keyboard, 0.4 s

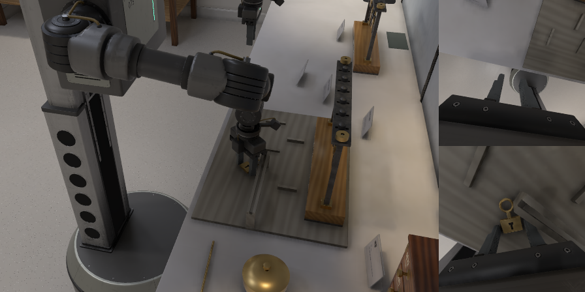R 84 885 981, 0 100 0, 57 0 -82, 50. L 110 666 1378, 0 100 0, -24 0 -97, 33. Base. Camera 1647, 0 64 77, 100 -1 0

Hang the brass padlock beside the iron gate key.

R> x21
